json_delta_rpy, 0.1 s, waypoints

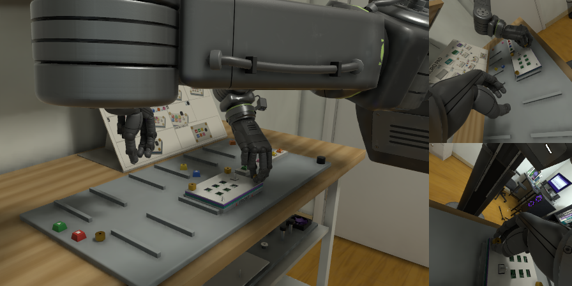R 355 -2 49, 0 0 -100, -90 43 0, 8, tips 13 29 105, 20 50 105, 5 48 105, -9 36 47, -18 35 43. L 443 243 139, 0 0 -100, -34 94 0, 21, tips 13 -22 104, 20 -57 105, 5 -56 106, -8 -34 55, -18 -33 50. Base. Camera -41 673 361, 58 -76 -30, -79 -61 3

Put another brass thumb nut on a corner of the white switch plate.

{"right": {"position": {"x": 0.6, "y": -0.1, "z": -0.2}, "rotation": {"roll": 0.1, "pitch": -0.2, "yaw": -0.2}, "grip": 0.19, "thumb": {"thumb_x": -0.5, "thumb_y": -5.0, "thumb_z": 0.0}, "index": {"index_x": 3.2, "index_y": 3.4, "index_z": 0.3}, "middle": {"middle_x": -2.6, "middle_y": 3.4, "middle_z": 0.2}, "ring": {"ring_x": 0.0, "ring_y": -0.5, "ring_z": 1.5}, "little": {"little_x": 0.0, "little_y": -0.5, "little_z": 1.5}}, "left": {"position": {"x": 0.4, "y": 0.2, "z": -0.3}, "rotation": {"roll": 0.2, "pitch": 0.0, "yaw": -0.5}, "grip": 0.27, "thumb": {"thumb_x": -0.3, "thumb_y": 0.4, "thumb_z": 0.0}, "index": {"index_x": 1.2, "index_y": -0.3, "index_z": -0.3}, "middle": {"middle_x": 0.0, "middle_y": 0.1, "middle_z": 0.0}, "ring": {"ring_x": -0.1, "ring_y": -0.1, "ring_z": -0.9}, "little": {"little_x": -0.5, "little_y": -0.2, "little_z": -1.7}}, "base": {"forward": 1.0, "left": 1.1, "turn_left": -0.1}}
